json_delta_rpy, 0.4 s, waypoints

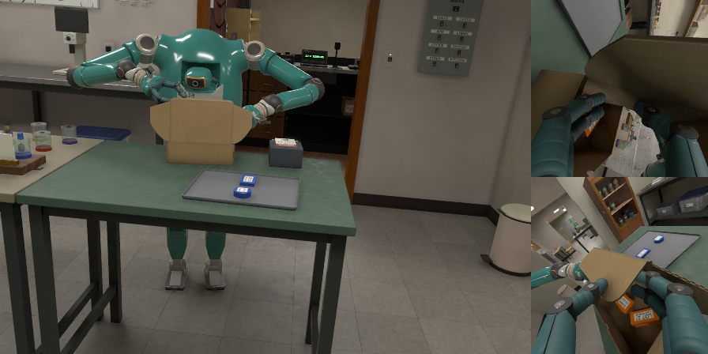R 520 -77 1042, 47 82 -33, 67 -58 -46, 31, tips 0 -25 146, 12 24 146, -12 23 147. L 559 96 946, 53 -77 -34, 20 -28 94, 40, tips 0 29 146, 12 -27 146, -12 -29 147. Base. Camera 2216 6 1334, -94 14 -32, 12 99 7

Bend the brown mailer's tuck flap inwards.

{"right": {"position": {"x": 7.6, "y": -0.6, "z": -14.0}, "rotation": {"roll": -9.9, "pitch": -14.3, "yaw": 7.3}, "grip": 0.12, "thumb": {"thumb_x": 0.0, "thumb_y": 3.9, "thumb_z": -1.3}, "index": {"index_x": 0.0, "index_y": -2.9, "index_z": -0.4}, "middle": {"middle_x": 0.0, "middle_y": 0.2, "middle_z": -0.6}}, "left": {"position": {"x": 0.1, "y": 0.9, "z": -6.0}, "rotation": {"roll": 0.0, "pitch": 0.4, "yaw": 0.0}, "grip": 0.38, "thumb": {"thumb_x": 0.0, "thumb_y": 2.6, "thumb_z": -0.1}, "index": {"index_x": 0.0, "index_y": -13.0, "index_z": 1.0}, "middle": {"middle_x": 0.0, "middle_y": -0.5, "middle_z": -0.5}}, "base": {"forward": 0.1, "left": 0.1, "turn_left": 0.0}}
